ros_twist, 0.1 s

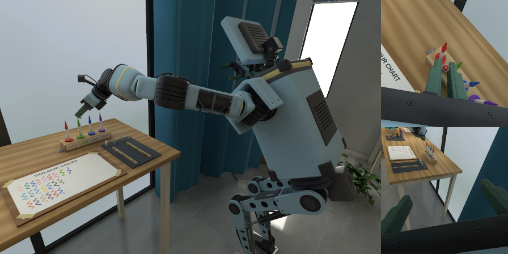R 435 -93 300, 46 86 -24, 86 -36 36, 110. L 636 676 161, 52 49 -70, 69 -73 0, 10. Base. Camera -231 972 472, 60 -70 -40, -74 -67 6

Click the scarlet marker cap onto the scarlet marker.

right_twist: {linear: {x: 0.000, y: 0.000, z: 0.000}, angular: {x: 0.00, y: 0.00, z: 0.00}}
right_gripper: {position: 0.110}
left_twist: {linear: {x: 0.000, y: 0.000, z: 0.000}, angular: {x: 0.00, y: 0.00, z: 0.00}}
left_gripper: {position: 0.000}
cmd_vel: {linear: {x: 0.000, y: 0.000}, angular: {z: 0.00}}
